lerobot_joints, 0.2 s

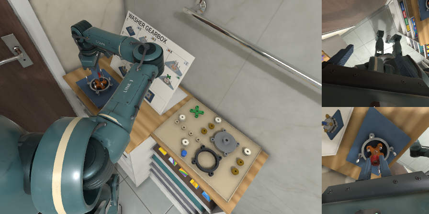R joints 94 25 -99 82 -86 84 -32, 520 -108 101, 0 -1 -100, -100 3 0, 22. L joints 166 54 -110 109 -33 115 -119, 240 243 453, 0 0 -100, 0 -100 0, 110. Torso joints 372. Base. Camera -56 -344 679, 57 -7 -82, -2 -100 8
{"right_j1.pos": 94.1, "right_j2.pos": 25.2, "right_j3.pos": -99.3, "right_j4.pos": 82.3, "right_j5.pos": -85.8, "right_j6.pos": 83.6, "right_j7.pos": -31.9, "right_grip.pos": 20, "left_j1.pos": 166.3, "left_j2.pos": 54.0, "left_j3.pos": -109.9, "left_j4.pos": 109.4, "left_j5.pos": -32.9, "left_j6.pos": 115.5, "left_j7.pos": -118.9, "left_grip.pos": 100, "t1.pos": 371.7, "forward.pos": 0.0, "left.pos": 0.0, "turn_left.pos": 0.0}

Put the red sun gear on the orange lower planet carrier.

{"right_j1.pos": 92.1, "right_j2.pos": 25.0, "right_j3.pos": -100.1, "right_j4.pos": 81.9, "right_j5.pos": -87.3, "right_j6.pos": 81.6, "right_j7.pos": -31.9, "right_grip.pos": 9, "left_j1.pos": 166.3, "left_j2.pos": 53.9, "left_j3.pos": -109.9, "left_j4.pos": 109.4, "left_j5.pos": -32.9, "left_j6.pos": 115.5, "left_j7.pos": -118.9, "left_grip.pos": 100, "t1.pos": 371.7, "forward.pos": 0.0, "left.pos": 0.0, "turn_left.pos": 0.0}
